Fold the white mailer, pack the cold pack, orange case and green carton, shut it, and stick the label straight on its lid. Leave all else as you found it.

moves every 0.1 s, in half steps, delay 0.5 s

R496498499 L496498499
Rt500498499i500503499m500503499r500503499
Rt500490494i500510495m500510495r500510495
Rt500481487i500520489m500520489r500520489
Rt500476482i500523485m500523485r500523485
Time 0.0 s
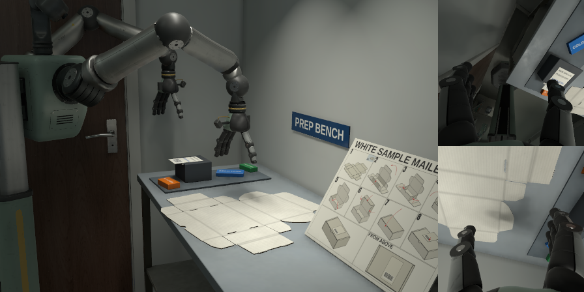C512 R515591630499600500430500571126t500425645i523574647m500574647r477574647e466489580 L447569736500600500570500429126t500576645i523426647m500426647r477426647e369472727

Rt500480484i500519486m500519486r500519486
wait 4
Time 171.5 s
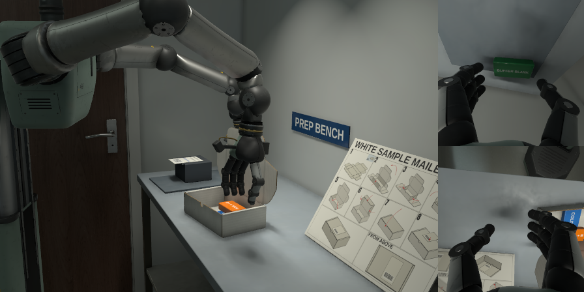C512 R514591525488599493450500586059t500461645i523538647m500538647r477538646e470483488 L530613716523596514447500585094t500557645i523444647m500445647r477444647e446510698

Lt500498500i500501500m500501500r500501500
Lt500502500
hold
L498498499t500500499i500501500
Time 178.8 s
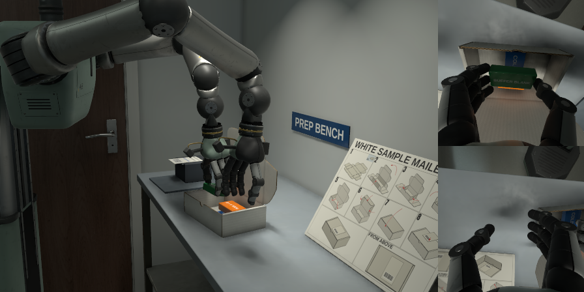C512 R514591524488599493450500586059t500461645i523538647m500538647r477538646e470483488 L498599574507600504449500586075t500549645i523456647m500456647r477460647e473496635

L497518503
L496510501
L498508501t500494500i500503500m500504500r500501500
Lt500498500i500501500m500501500
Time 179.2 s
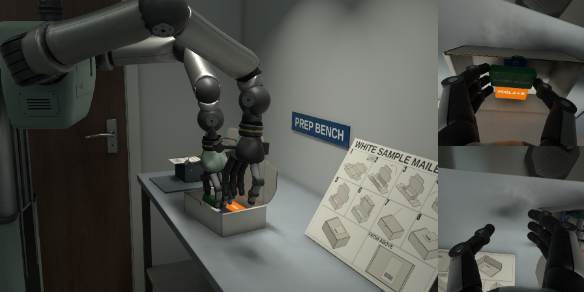C512 R514591524488599493450500586059t500461645i523538647m500538647r477538646e470483488 L497611574506600504449499586075t500549645i523456647m500456647r477460647e473504633

Lt500501500i500499500m500499500r500499500
L497498503
Lt500501500i500499500m500499500r500499500
Lt500501500i500499500m500499500r500498500
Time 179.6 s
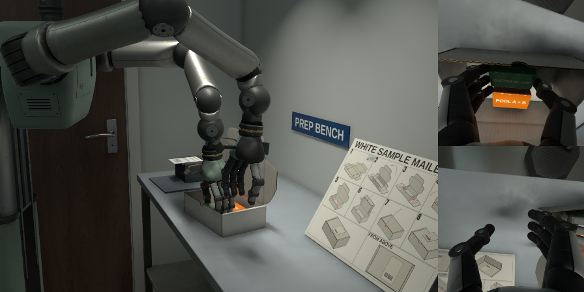C512 R514591524488599493450500586059t500461645i523538647m500538647r477538646e470483488 L497616574506600504449500586075t500549645i523456647m500456647r477460647e473507632

Lt500503500i500497500m500497500r500496500
Lt500503500
Lt500502500i500497500r500497500
Lt500499500r500495500
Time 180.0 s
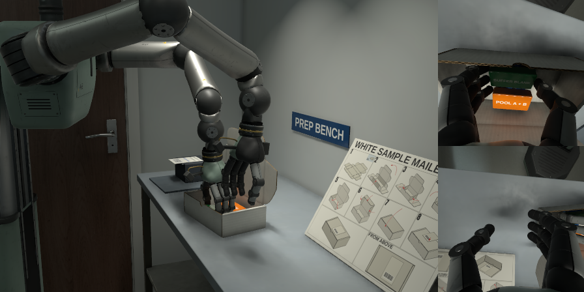C512 R514591524488599493450500586059t500461645i523538647m500538647r477538646e470483488 L497616574506600504449500586078t500550645i523455647m500455647r477460647e473507632

L498492501t500498500r500495500
L497452503e499464504
L494412508
L480410531
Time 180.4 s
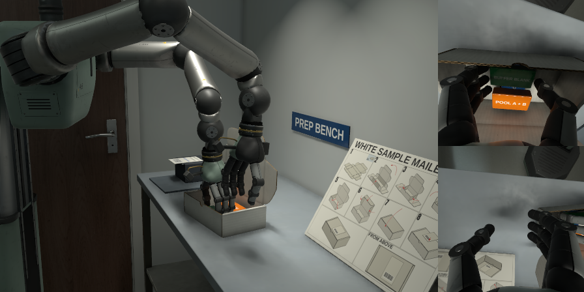C512 R514591524488599493450500586059t500461645i523538647m500538647r477538646e470483488 L497616574506600504449500586083t500553645i523452647m500452647r477456647e473507632

L464430561t500497500i500501500m500501500r500501500
L453452582t500494500i500505500m500505500r500505500
L448468592t500491500i500508500m500508500r500508500e481470591
L443476596499500502500t500489500i500511500m500510500r500511500
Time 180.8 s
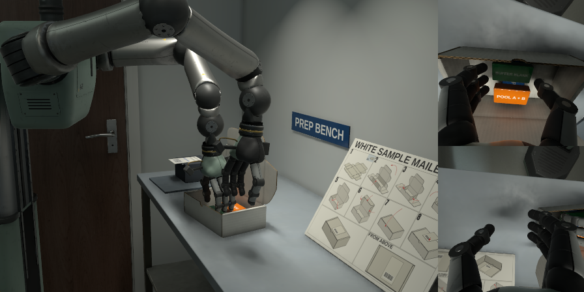C512 R514591524488599493450500586059t500461645i523538647m500538647r477538646e470483488 L497607575506600504449500586082t500551645i523451647m500452647r477452647e473500634

L439478591497500505500i500511500m500511500r500512500
L430482583495500512500t500493500i500505500m500505500r500505500
L419484574490500517500i500505500m500505500r500505500
L412486569488500522500t500495500e446502599
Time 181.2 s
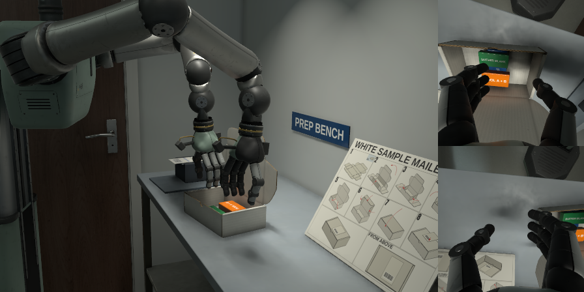C512 R514591524488599493450500586059t500461645i523538647m500538647r477538646e470483488 L488595590507600504449500586073t500547645i523455647m500456647r477455647e470491652

L418488561488500522500t500497500
L448492536492500515500t500499500
L481498512t500499500
L498500499
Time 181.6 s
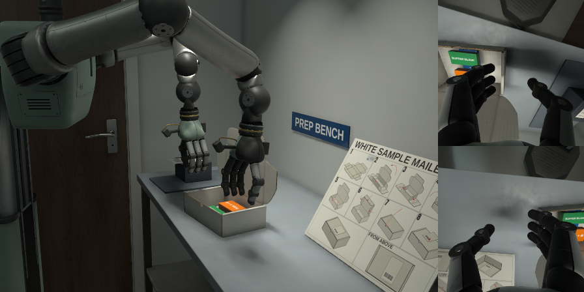C512 R514591524488599493450500586059t500461645i523538647m500538647r477538646e470483488 L473591608499600499449501586056t500538645i523464647m500464647r477465647e462490675

hold
hold
hold
hold
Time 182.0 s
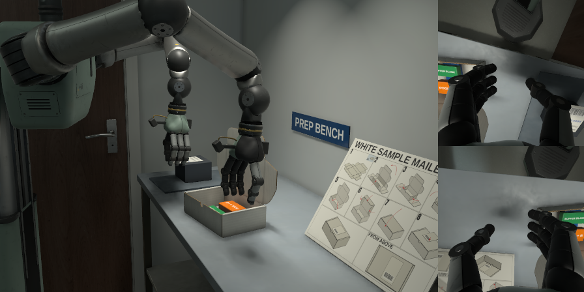C512 R514591525488599493450500586059t500461645i523538647m500538647r477538646e470483488 L461590617489599492449501586052t500536645i523466647m500466647r477467647e453491688

L497500503
L499500502
hold
hold
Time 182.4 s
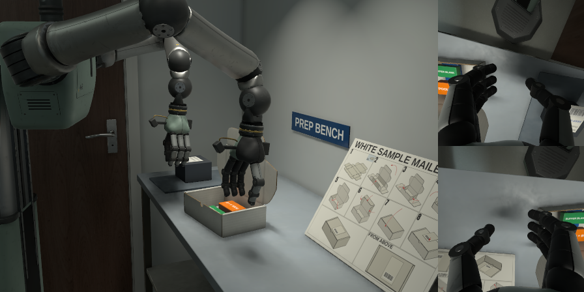C512 R514591524488599493450500586059t500461645i523538647m500538647r477538646e470483488 L462590617488599493449500586051t500535645i523466647m500466647r477467647e454491688

hold
R496494499 L498494499
R498484499e504486505 L498482499e503484495
R498472501e504474507 L498472501e503472497
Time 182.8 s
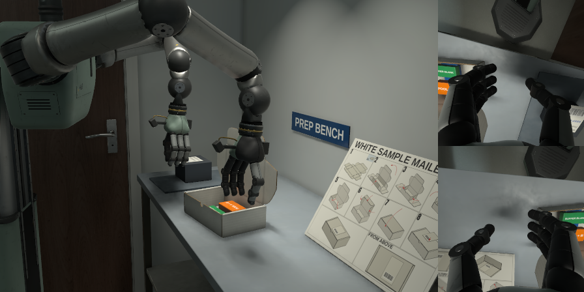C512 R514591524488599493450500586059t500461645i523538647m500538647r477538646e470483488 L462590617488599493449500586051t500535645i523467647m500466647r477467647e453491688

R498472501e504476507 L498474501e503472497
R496486499e504492505 L496486501
Re501498504
hold
hold
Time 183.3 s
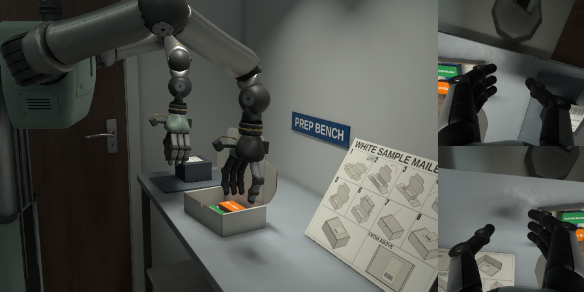C512 R514588524488599493450500586059t500461645i523538647m500538647r477538646e470480488 L462587617488599493449500586051t500535645i523467647m500466647r477467647e453487688

L498498499
hold
B501495506
R498498501 B502483517
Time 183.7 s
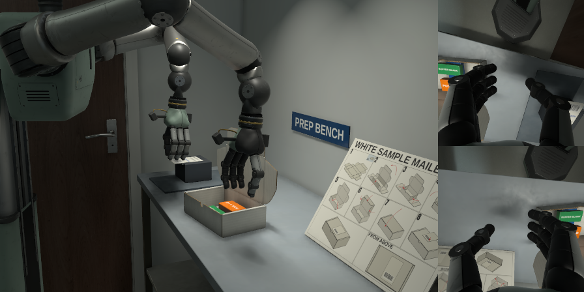C512 R514586524488599493450500586059t500461645i523538647m500538647r477538646e470478488 L461585617488599493449500586051t500535645i523467647m500466647r477467647e453485688

B503469531
B505457542
B507448550
B508441557
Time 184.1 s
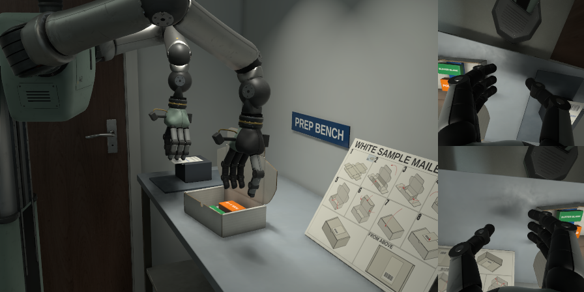C512 R514586525488599493449500586059t500461645i523538647m500538647r477538646e471478488 L461585617489599492449501586051t500535645i523467647m500466647r477467647e453485688

B509440560
B509443558
B508448552
B506456545
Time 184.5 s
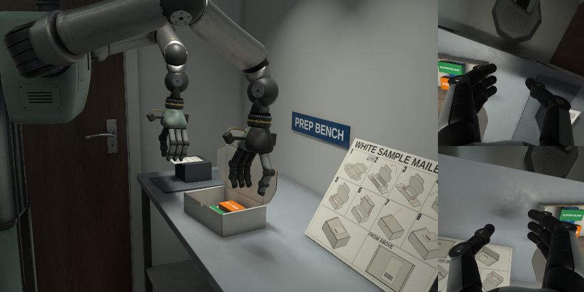C512 R522586525489599491439500580059t500461645i523538647m500538647r477538646e484478483 L459585610490599491439501579051t500535645i523467647m500466647r477467647e443485679

B504467534
B502481520
B501493507
hold
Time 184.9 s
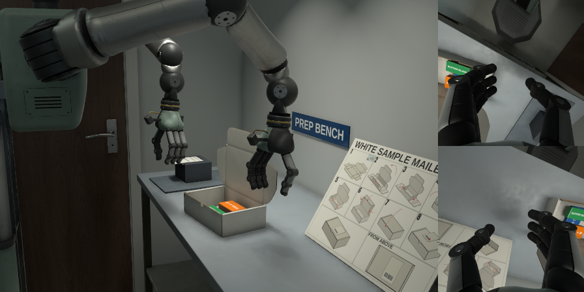C512 R535586526490599490427500568059t500461645i523538647m500538647r477538646e503478480 L458585600491599490426500567051t500535645i523467647m500466647r477467647e429485666

hold
hold
hold
hold
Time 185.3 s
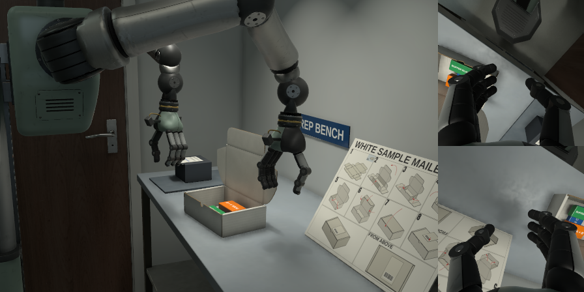C512 R540586528491599490422500563059t500461645i523538647m500538647r477538646e511478480 L458585596492599489422500562051t500535645i523467647m500466647r477467647e424485660

hold
hold
hold
R468474518509480489500t500501500i500499500m500499500r500499500 L524510503505510488500t500499500i500501500m500501500r500501500
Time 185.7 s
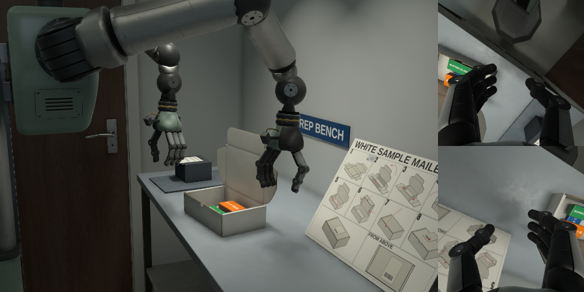C512 R539586529491599489422500563059t500461645i523538647m500538647r477538646e511478480 L457585597492599489422501562051t500535645i523467647m500466647r477467647e424485660

R441448534519462480500t500504500i500496500m500496500r500496500 L553520503510520478500t500495500i500505500m500505500r500505500
R430438537522456477500t500502500i500499500m500499500r500499500 L561522503514524475500m500506500
R430440537523454479500t500506500i500497500m500497500r500497500 L563522502515526473500t500495500i500506500m500506500r500506500
R430440539523454479500t500502500 L564524504513526473500t500498499i500501499m500501499r500501499
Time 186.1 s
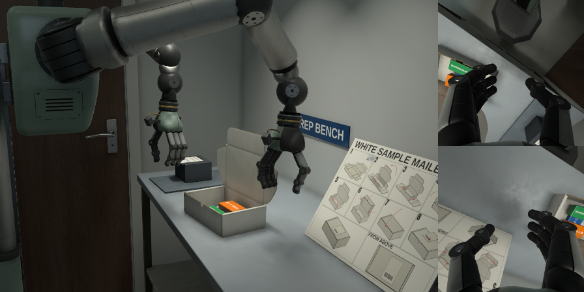C512 R539586528491599489422500563059t500461645i523538647m500538647r477538646e511478479 L457585596492599489422500562051t500535645i523467647m500466647r477467647e424485660

R436442546523454479500t500503500e481468464 L560524505511524474500t500494499i500503499m500503499r500503499e523510485
R448446557524450481500t500507499i500496500m500496500r500496500e484476475 L550522506510520478500t500497500i500502500m500502500r500502500
R464452569525448484500t500501500i500499500m500499500r500499500e492492481 L539518505509516481500t500497500i500502500m500502500r500502500
R486462579524448491500t500499500i500499500m500499500r500499500e502508493 L523516502505510488500t500499500i500500501r500500501
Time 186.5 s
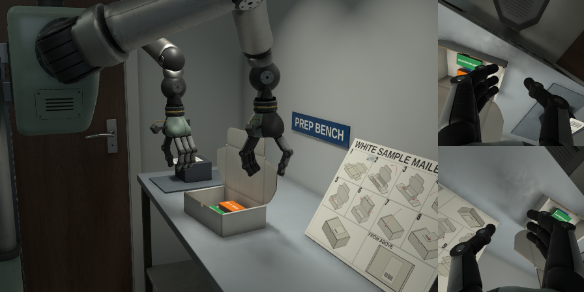C512 R526574537508600505407506536055t500463645i523536647m500536647r477536646e508469468 L470590598508600498434507575042t500531645i523471647m500472647r477471647e431487656

R502470587524448495500e508516506 L508512500i500501500
R514474590522450498500e513520517 L500510500
R516476591520450498500e515520529 L498508501
R514476592520450498500 L498508501
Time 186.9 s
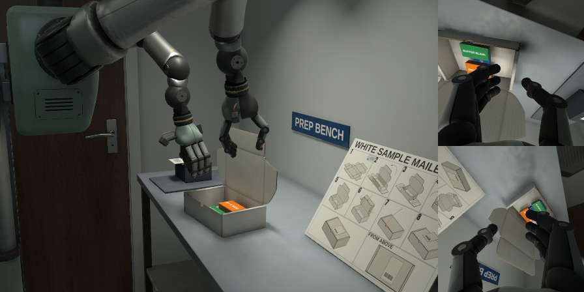C512 R516563550517595527401517503047t500468645i523533647m500533647r477533646e504464462 L482595599524597503448510585036t500528645i523474646m500474647r477474646e435489654

R512478584520454498500 L496508499
R507484552514472498500
hold
hold
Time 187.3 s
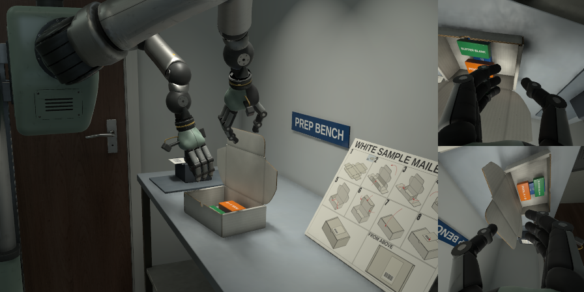C512 R518557570505588546407521469049t500466645i523533647m500533647r477533646e506467465 L484598599526597503450510586036t500527645i523474646m500474646r477473647e435491653

hold
R499498496500500500500 L499498498
hold
R504512505499500502500t500503500i500496500m500496500r500497500 L499520502t500497500i500503500m500503500r500504499
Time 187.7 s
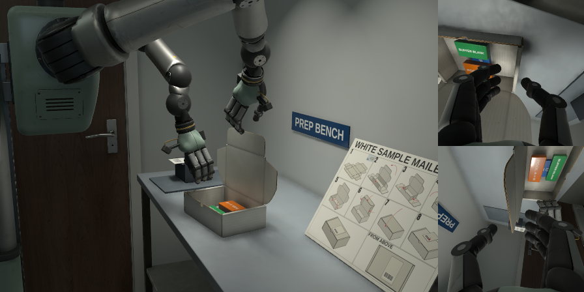C512 R520554582494584555417526451049t500466645i523533647m500533647r477533646e508470471 L484599599526597503450511586036t500527645i523474646m500474646r477473647e436492653

R506532515497500505500t500505500i500495500m500495500r500495500 L495554506t500495499m500502500
R507540517497498505500t500508500i500492500m500492500r500492500 L495566506501498498500t500499500i500501500m500501500r500502499
R505532511t500510500i500490500m500490500r500490500 L497548505t500497500i500503500m500503500r500504500
R501522502t500511500i500489500m500489500r500489500 L496530501500500500500t500496500i500505500m500505500r500504500
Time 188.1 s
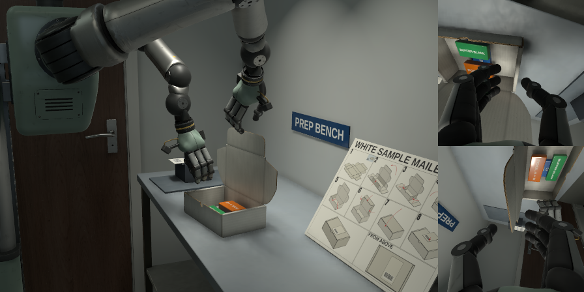C512 R520554582494584555417526451049t500466645i523533647m500533647r477533646e508470470 L484599599526597503450511586036t500527645i523474646m500474646r477473647e436492653

R494520495i500493500m500493500 L497522497r500504500
R494514495t500506499i500497499m500497499r500497499 L496516495t500496500i500505500m500505500r500504500
Rt500501500i500498500m500499500r500499500 Lt500496500i500505500m500505500r500504500
Rt500503500i500495500m500496500r500497500 Li500505500r500504500
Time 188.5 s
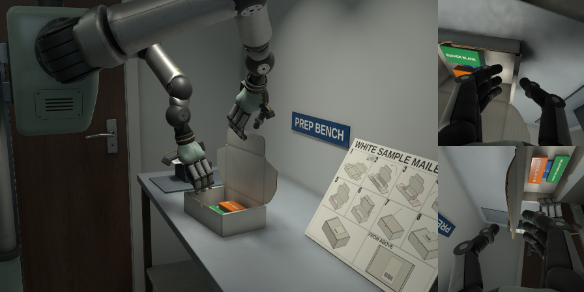C512 R522561584491584553416523450035t500472645i523525647m500525647r477526647e510474475 L484610600526596504449510586031t500525644i523477646m500476646r477477646e437500653

Rt500504500m500496500r500496500 Lt500496500i500505500m500505500r500504500
Ri500495500m500495500r500496500 L498498501t500501500i500505500m500505500r500504500
Rt500504500i500495500m500495500r500496500 Li500505500m500505500r500504500
Rt500504500i500495500m500495500r500496500 Li500505500m500505500r500504500
